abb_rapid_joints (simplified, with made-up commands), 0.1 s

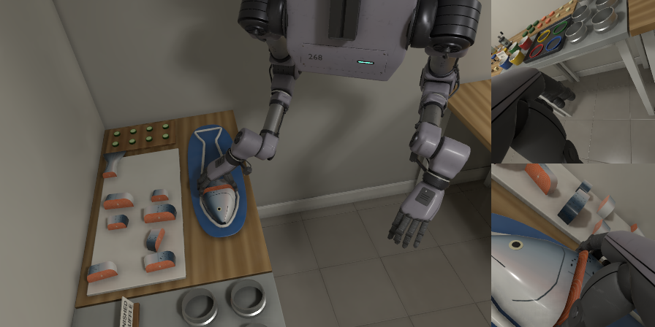R joints -44 -1 108 -43 -56 84, 162 -355 46, -4 -3 -100, 45 -89 1, 96, tips 15 -3 125, 27 116 117, 5 115 120, -17 112 119, -41 107 99. L joints -45 5 139 19 -60 -26, 219 235 149, 0 0 -100, -90 44 0, 96, tips 15 12 123, 26 -105 124, 5 -106 125, -16 -106 122, -40 -102 103. Torso joints 710. Base. Camera 972 129 1027, -66 -31 -68, -36 93 -8
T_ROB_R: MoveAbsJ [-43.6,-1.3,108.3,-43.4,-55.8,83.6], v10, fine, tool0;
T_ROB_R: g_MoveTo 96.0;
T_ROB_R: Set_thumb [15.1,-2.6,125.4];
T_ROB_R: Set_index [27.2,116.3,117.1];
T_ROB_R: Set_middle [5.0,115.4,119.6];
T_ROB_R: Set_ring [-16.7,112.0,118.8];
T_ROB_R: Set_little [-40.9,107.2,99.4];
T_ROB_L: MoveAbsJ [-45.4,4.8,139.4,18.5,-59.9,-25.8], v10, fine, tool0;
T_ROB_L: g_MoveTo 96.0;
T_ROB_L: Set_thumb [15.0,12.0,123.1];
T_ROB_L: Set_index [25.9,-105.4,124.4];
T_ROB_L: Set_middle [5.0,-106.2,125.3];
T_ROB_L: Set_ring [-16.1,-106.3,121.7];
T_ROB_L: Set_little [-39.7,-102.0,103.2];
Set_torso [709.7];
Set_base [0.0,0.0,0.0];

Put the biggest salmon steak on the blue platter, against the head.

T_ROB_R: MoveAbsJ [-42.2,-1.5,105.5,-44.7,-55.0,84.4], v150, fine, tool0;
T_ROB_R: g_MoveTo 88.6;
T_ROB_R: Set_thumb [15.1,7.4,127.4];
T_ROB_R: Set_index [28.2,112.3,119.1];
T_ROB_R: Set_middle [4.0,110.4,120.6];
T_ROB_R: Set_ring [-16.9,111.9,118.8];
T_ROB_R: Set_little [-40.7,107.3,99.4];
Set_base [0.0,0.1,0.0];
